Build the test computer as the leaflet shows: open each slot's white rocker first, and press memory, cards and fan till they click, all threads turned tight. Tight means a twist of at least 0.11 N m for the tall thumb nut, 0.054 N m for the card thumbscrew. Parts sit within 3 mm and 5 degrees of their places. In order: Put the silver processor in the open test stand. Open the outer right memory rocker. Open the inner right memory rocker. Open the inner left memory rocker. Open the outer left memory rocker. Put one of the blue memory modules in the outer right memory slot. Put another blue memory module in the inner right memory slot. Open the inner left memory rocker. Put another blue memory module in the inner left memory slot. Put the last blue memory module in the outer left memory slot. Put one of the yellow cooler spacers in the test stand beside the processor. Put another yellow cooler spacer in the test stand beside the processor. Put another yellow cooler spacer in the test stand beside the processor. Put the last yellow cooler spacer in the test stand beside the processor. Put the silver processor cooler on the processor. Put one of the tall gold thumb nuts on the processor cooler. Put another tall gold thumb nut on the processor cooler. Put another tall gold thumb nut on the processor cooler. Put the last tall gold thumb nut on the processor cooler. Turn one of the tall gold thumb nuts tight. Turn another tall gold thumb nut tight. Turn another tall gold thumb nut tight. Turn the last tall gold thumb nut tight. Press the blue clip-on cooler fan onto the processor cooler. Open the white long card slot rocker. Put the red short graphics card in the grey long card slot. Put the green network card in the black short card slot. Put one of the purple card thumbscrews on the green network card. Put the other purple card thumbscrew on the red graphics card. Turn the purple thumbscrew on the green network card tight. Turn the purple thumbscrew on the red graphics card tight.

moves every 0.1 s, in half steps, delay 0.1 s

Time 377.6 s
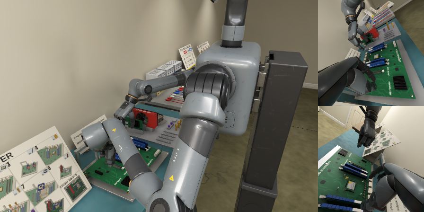C525 R457641489500600500428500431040t517507624i527584625m506544575r487540567e553587541 L451645427500600499504499400000t517464624i524444625m506456575r487460567e505605337

R517490603500532500500t500510500i499489500
R519490602502532499500t500508500i499488500
R519490602502532499500t500507500i499492500
R519490602500532500500t500508500i500494500
R519488602500532500500t500503500i500498500
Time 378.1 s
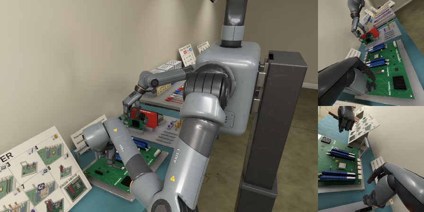C525 R462638517500600500410500456018t517521624i525567625m506544575r487540567e569580547 L451645427501600499505499400000t517464624i524444625m506456575r487460567e506605336

R520488604502532499500t500505499i499491498m500500499r500500499
R519490602502532499500t500502500i500498500m500500499r500499500
R519492598500530500500t500503499i500498499m500499500r500499500e524470508
R516494588500528500500t501512497i500491497m500500498r500500498
R514498575500524500500t500502500i500502500m500500501r500501500
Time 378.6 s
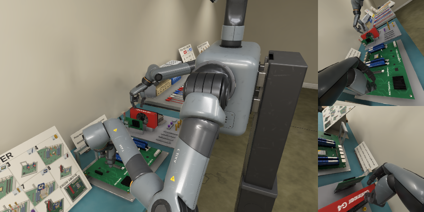C525 R467635545500600500401500484010t517526623i525562624m506543574r487540567e579572550 L451645427501600499505499400000t517464624i524444625m506456575r487460567e506605336

R512504565500520500500t500503500i500498500m500501500
R510508557502518499500t499496502i500507502m500500501
R509514551502516499500
R508518545500516500500
R508524539500514500500
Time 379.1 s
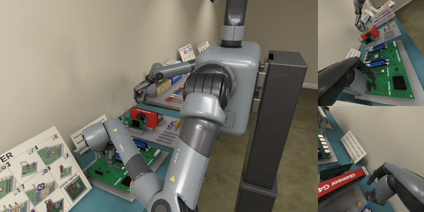C525 R470637561501600500400501502009t517528624i525563625m506544575r487541567e581570550 L451645427501600499505499400000t517464624i524444625m506456575r487460567e506605336

R507528532502514499500
R506534526502514499500
R503538521501514502500
R503546514501514502500
R503550510500516500500
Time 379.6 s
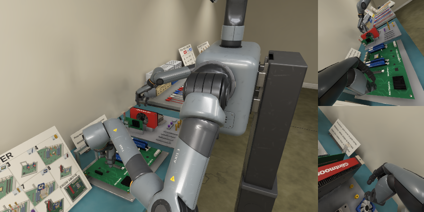C525 R472646569500600500401500516009t517528624i525564625m506544575r487541567e581575549 L451645427501600499505499400000t517464624i524444625m506456575r487460567e506605336

R501552506500516500500
R501548502502512499500
R501530497502506499500
hold
R500500500
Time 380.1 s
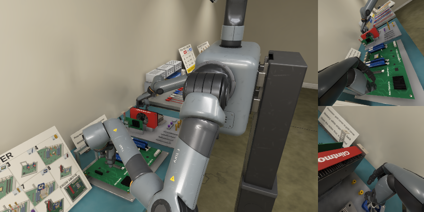C525 R472658570501600500403501526009t517528624i525564625m506544575r487541567e579583545 L451645427501600499505499400000t517464624i524444625m506456575r487460567e506605336

hold
hold
R500518500
R500536500
R500540500
R501536502499502503500
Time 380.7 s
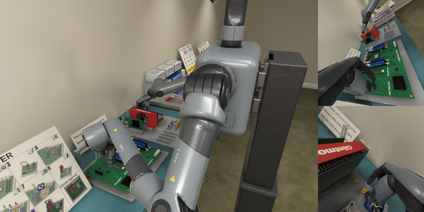C525 R472662570501600500403501526009t517528624i525564625m506544575r487541567e578585544 L451645427501600499505499400000t517464624i524444625m506456575r487460567e506605336

R502534499
R502528499500500500500
R500516500
hold
hold
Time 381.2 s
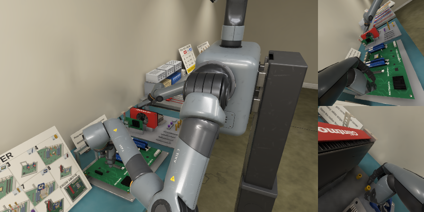C525 R472669570500600499403501526010t517528624i525564625m506544575r487541567e576589542 L451645427501600499505499400000t517464624i524444625m506456575r487460567e506605336

Rt500505499i500498500
Rt500507500i499495500
hold
Rt500505500i499495500
Rt500506500i499495500
Rt501503500i500498500
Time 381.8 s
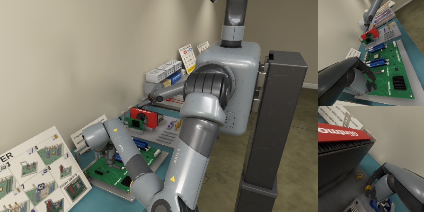C525 R472669570500600499403500526001t516534624i525559625m506544575r487541567e576589542 L451645427501600499505499400000t517464624i524444625m506456575r487460567e506605336

Rt501505498i500496498r500500499
Rt501509497i499492497m500500497r500500497
hold
R500494500i499492497m500500497r500500497
R500486500t502508498m500500497r500500497
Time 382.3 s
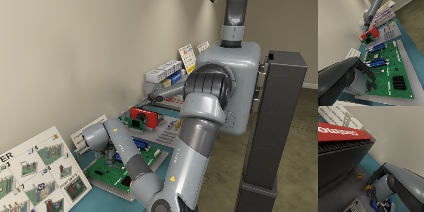C525 R472669570500600499403501526000t515536624i524558625m506544572r487541564e576589542 L451645427501600499505499400000t517464624i524444625m506456575r487460567e506605336

R500482500t503508498m500500497
R500484500m500500497r500500497
R500490500
Rm500500497r500500497
hold
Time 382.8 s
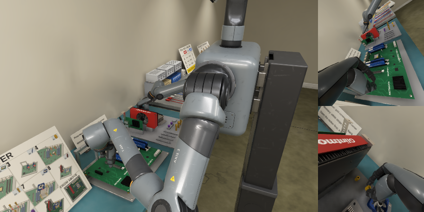C525 R472666570500600499404500526000t516536624i524558625m506544568r487541560e577588543 L451645427501600499505499400000t517464624i524444625m506456575r487460567e506605336

hold
Rm500500497r500501498
hold
hold
R500470500
R500440500
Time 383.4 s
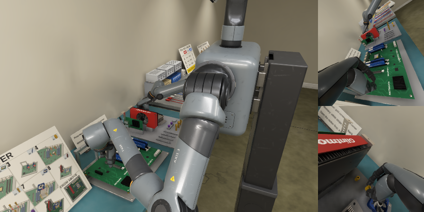C525 R472665569500600499404501526000t516536624i524558625m506544564r487542557e577588543 L451645427501600499505499400000t517464624i524444625m506456575r487460567e506605336

R500422500
R501418497
R499424498
R497440495e507464514
R497452488
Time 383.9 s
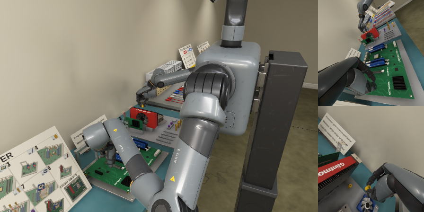C525 R472645569500600500404500526000t516536624i524558625m506544563r487542557e582578547 L451645427501600499505499400000t517464624i524444625m506456575r487460567e506605336

R496460482
R496466478
R493468472
R490474467
R488482461
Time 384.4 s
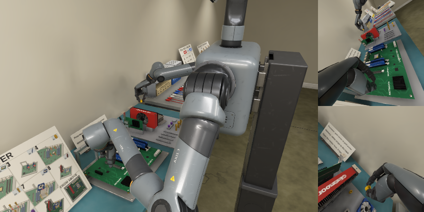C525 R470635564500600500404500526000t516536624i524558625m506544563r487542557e583573549 L451645427501600499505499400000t517464624i524444625m506456575r487460567e506605336

R489490454
R488494448
R484500441
R483506433
R479512421
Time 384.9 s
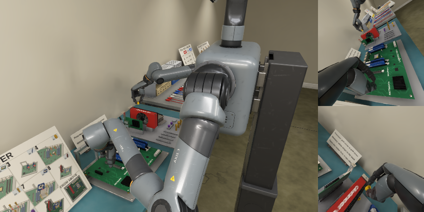C525 R467633549500600500404500527000t516536624i524558625m506544563r487542557e581576548 L451645427501600499505499400000t517464624i524444625m506456575r487460567e506605336

R476516409
R474520401
R475522399498500501500 L500500500
R473522400e458544474
R473520400
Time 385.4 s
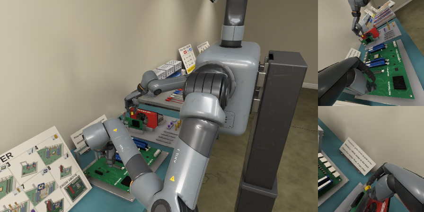C525 R460638524500600499404500527000t516536624i524558625m506544563r487542557e573589542 L451645427501600499505499400000t517464624i524444625m506456575r487460567e506605336

R475522399
R475522399
R475522399
R476522400t504508497m500501500r500501500
R476524405e453528454
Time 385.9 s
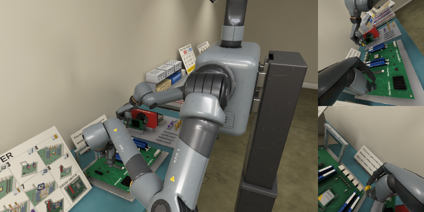C525 R453644496500600499404500527000t516536624i524558625m506544563r487542557e560600532 L451645427501600499505499400000t517464624i524444625m506456575r487460567e506605336

R478524415e457522457
R483522433e466518463
R487522451e479514470
R492524466e488510479
R496528478
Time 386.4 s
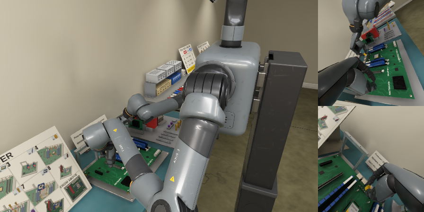C525 R448650477500600499404500527000t517536623i524558625m506545563r486543557e549606521 L451645427501600499505499400000t517464624i524444625m506456575r487460567e506605336

R497530490
R499528498
R500518500
Rt501508498
hold
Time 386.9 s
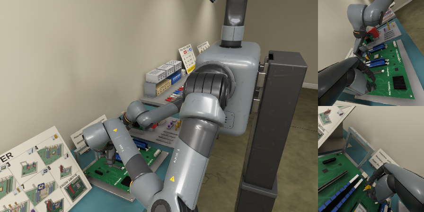C525 R447656475500600499404500527000t517536623i524558625m506545563r486543557e549608518 L451645427501600499505499400000t517464624i524444625m506456575r487460567e506605336

hold
hold
hold
hold
R502508499499500503500
R502514499498500505500
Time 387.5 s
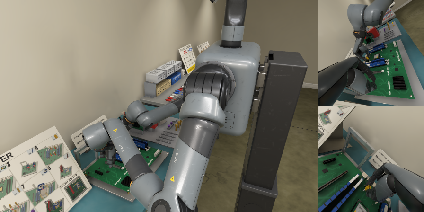C525 R447656475499600499404500527000t516536623i524558625m506545563r486543557e549608518 L451645427501600499505499400000t517464624i524444625m506456575r487460567e506605336

R502518499
R500516500
R500510500
hold
R500500500
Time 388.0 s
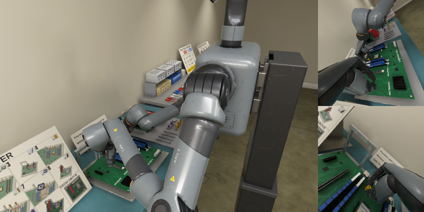C525 R447660475497600498404498526000t516536623i524558625m506545563r486543557e550609517 L451645427501600499505499400000t517464624i524444625m506456575r487460567e506605336

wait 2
R500508500
R500516500
R500520500
R500518500
hold
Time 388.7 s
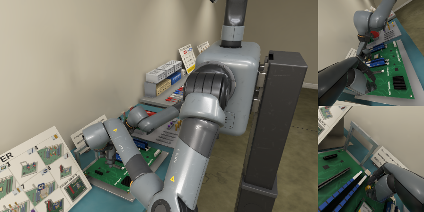C525 R447663475497600498404498526000t516536623i524558625m506545563r486543557e550610516 L451645427501600499505499400000t517464624i524444625m506456575r487460567e506605336

hold
R500500500
hold
Rt502506499i499493498
Rt501502500i500498500
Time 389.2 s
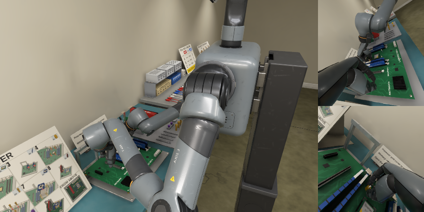C525 R447664475497600498404498527000t516536623i524558625m506545563r486543557e550610516 L451645427501600499505499400000t517464624i524444625m506456575r487460567e506605336

Rt500499500i500501500
Ri500501500
Rt500498499i500502499
Rt500498500i500503500
Rt500497500i500504500
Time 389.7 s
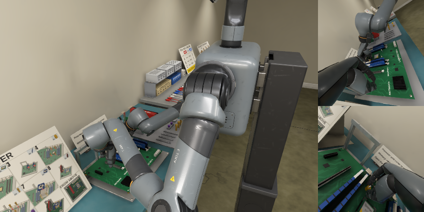C525 R447664475497600498404498526002t516533624i525559625m506545563r486543557e550610516 L451645427501600499505499400000t517464624i524444625m506456575r487460567e506605336

Rt500498500
R500496500i500505501
R498480501
R500464504i500505501
R504462513i500501500m500499504r500499503e501488520
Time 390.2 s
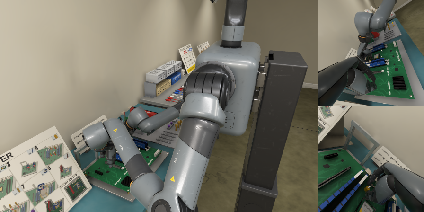C525 R447663475497600498404498526007t516531623i525563625m506545563r486543557e550610516 L451645427501600499505499400000t517464624i524444625m506456575r487460567e506605336

R506468526500502500500t501499500i500499500m500500506r500499505
R509470542500504500500i500498500m500500506r500499505
R512470556499504498500m500500506r500499506
R514466575499506498500m500500505r500499505
R519464589499508498500m500500504r500499504
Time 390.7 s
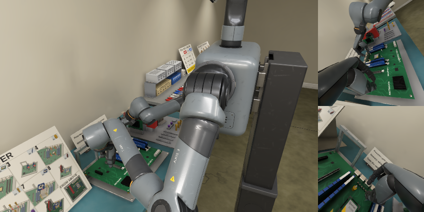C525 R449653484497600498404498529007t517530623i525563625m506544570r487541562e554606523 L451645427501600499505499400000t517464624i524444625m506456575r487460567e506605336

R522464596502508499500e537466549
R522464600502506499500
R520464601501506497500
R521464599499508498500
R521464599500508500500
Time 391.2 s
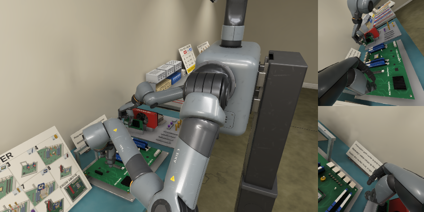C525 R455644510498600499406499535007t517530623i525563625m506544574r487540566e564598535 L451645427501600499505499400000t517464624i524444625m506456575r487460567e506605336

R521466599502508499500
R520468597502506499500e528456531
R519468593502506499500e527454529
R517476581502506499500
R515484568499506498500
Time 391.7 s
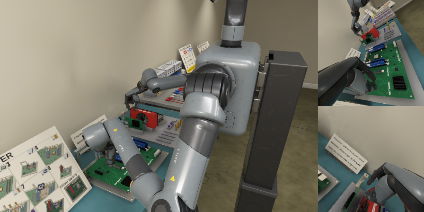C525 R460634537499600499409499541007t517530623i525563625m506544574r487540566e574586544 L451645427501600499505499400000t517464624i524444625m506456575r487460567e506605336

R512492561
R512498556502504499500
R511508550502504499500
R509514542500504500500
R508524534
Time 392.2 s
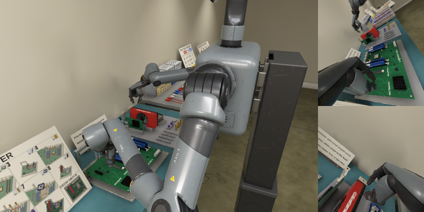C525 R464633553500600499411500545007t517530623i525563625m506544574r487540566e577581546 L451645427501600499505499400000t517464624i524444625m506456575r487460567e506604336

R507530528502504499500
R503538521
R503546514500504500500
R502558508500504500500
R502566504503504501500
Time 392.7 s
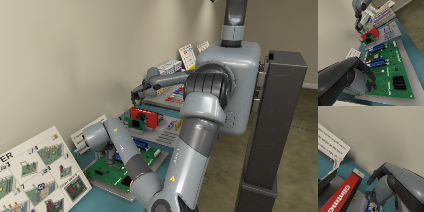C525 R466642560500600499412501548007t517530623i525563625m506544574r487540566e578584545 L451645427501600499505499400000t517464624i524444625m506456575r487460567e506604336

R500566500503504501500
R502556499500504500500
R502532499
hold
R500500500
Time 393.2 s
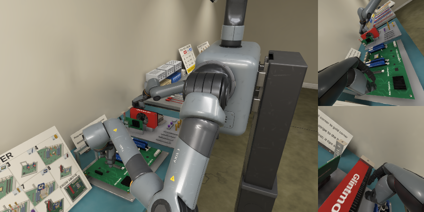C525 R466657561500600500414500550007t517530623i525563625m506544574r487540566e576591540 L451645427501600499505499400000t517464624i524444625m506456575r487460567e506604336

hold
hold
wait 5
R507494514
R514488529e509480514
R515488531e511478514
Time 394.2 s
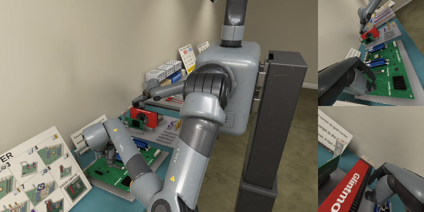C525 R466657562500600500414500550007t517530623i525563625m506544574r487540566e576591541 L451645427501600499505499400000t517464624i524444625m506456575r487460567e506604336

R513490527
R508494516
hold
hold
hold
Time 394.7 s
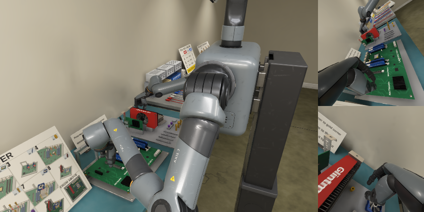C525 R469655568500600500414500550007t517530623i525563625m506544574r487540566e578587543 L451645427501600499505499400000t517464624i524444625m506456575r487460567e506605336

hold
R493502481t500499500i500501500
R484506463
R482510464
R489512477t500499500
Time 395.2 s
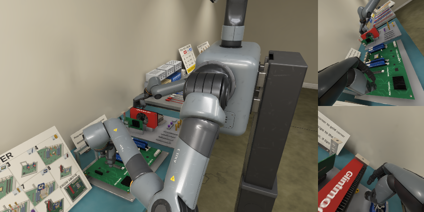C525 R467656563500600500414500550008t517529623i525564625m506544574r487540566e577589542 L451645427501600499505499400000t517464624i524444625m506456575r487460567e506605336

R495508489
hold
R500500500
hold
hold
hold
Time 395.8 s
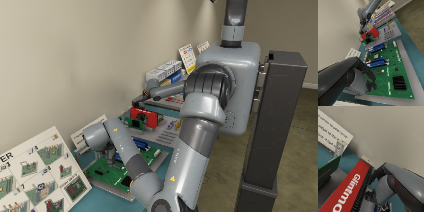C525 R466657561500600500414500550009t516528623i525564625m506544574r487540566e576591541 L451645427501600499505499400000t517464624i524444625m506456575r487460567e506605336

hold
hold
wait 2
R507494514
R514490529
R518488531
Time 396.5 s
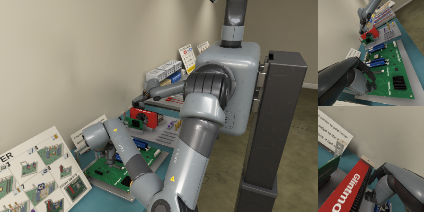C525 R466657562500600500414500550009t516528623i525564625m506544574r487540566e576590541 L451645427501600499505499400000t517464624i524444625m506456575r487460567e506605336

R515490526
R508494516
hold
hold
hold
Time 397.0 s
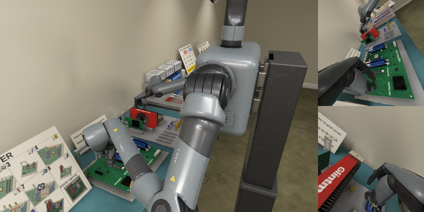C525 R469655567500600500414500550009t516528623i525564625m506544574r487540566e578587543 L451645427501600499505499400000t517464624i524444625m506456575r487460567e506605336

hold
R491502482
R482506464
R482510464
R489512477
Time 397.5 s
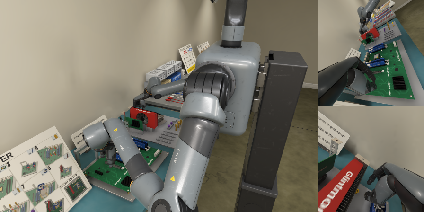C525 R467656563500600500414500550009t516528623i525564625m506544574r487540566e577589542 L451645427501600499505499400000t517464624i524444625m506456575r487460567e506605336

R495508489
hold
hold
hold
hold
hold
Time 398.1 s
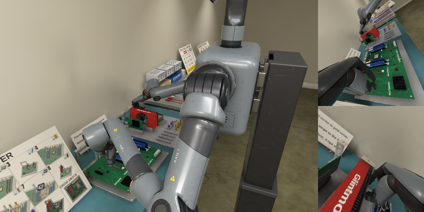C525 R466657560500600500414500550009t516528623i525564625m506544574r487540566e576591541 L451645427501600499505499400000t517464624i524444625m506456575r487460567e506605336

hold
hold
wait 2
R509496514
R516490528
R516488532
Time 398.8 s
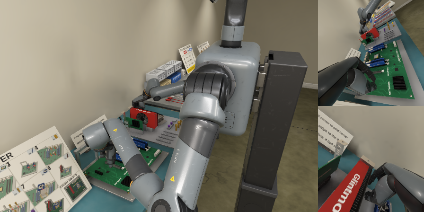C525 R466657561500600500414500550009t516528623i525564625m506544574r487540566e576591541 L451645427501600499505499400000t517464624i524444625m506456575r487460567e506605336

R513490527
R508494516
R503496505
hold
hold
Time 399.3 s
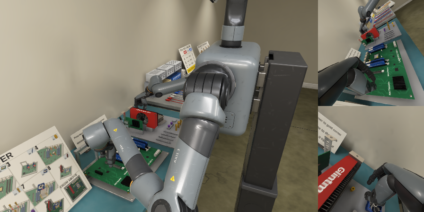C525 R469655567500600500414500550009t516528623i525564625m506544574r487540566e578588543 L451645427501600499505499400000t517464624i524444625m506456575r487460567e506605336

hold
R491504482e493502499
R483508466
R482510467
R489512477502498499500
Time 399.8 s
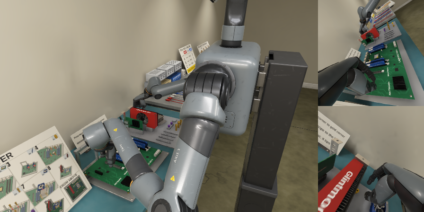C525 R467656563500600500414500550009t516528623i525564625m506544574r487540566e577589542 L451645427501600499505499400000t517464624i524444625m506456575r487460567e506605336

R495508489
hold
hold
hold
hold
R499520498
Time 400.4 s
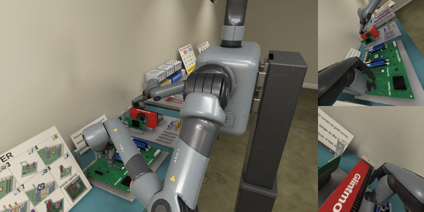C525 R466657561500600500413500550009t516528623i525564625m506544574r487540566e576591541 L451645427501600499505499400000t517464624i524444625m506456575r487460567e506605336

R502538499
R502542499
R500536500
R500532500
R500528500
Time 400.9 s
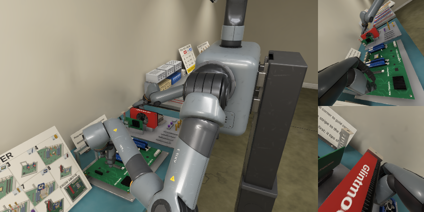C525 R466665560501600500413500550009t516528623i525564625m506544574r487540566e574594538 L451645427501600499505499400000t517464624i524444625m506456575r487460567e506605336

R500518500
hold
hold
Rt501502500i500497500
Rt500505500i499495500
Ri499494500
